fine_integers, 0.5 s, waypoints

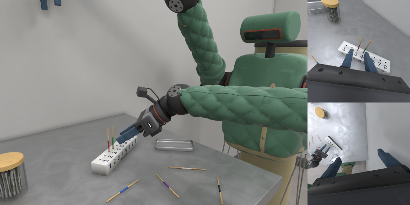R 768 -548 501, 0 0 -100, 0 -100 0, 110. L 740 -191 89, 51 -64 -57, -79 -62 0, 33. Camera 1103 281 345, -70 -67 -25, -69 72 0
76752,-54762,50065,-31402,-14,41,11000,74001,-19124,8902,22296,-10822,11588,3263

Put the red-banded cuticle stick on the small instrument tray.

76711,-54790,50081,-31411,-10,19,11000,76347,-21915,6191,22235,-10878,11566,1363
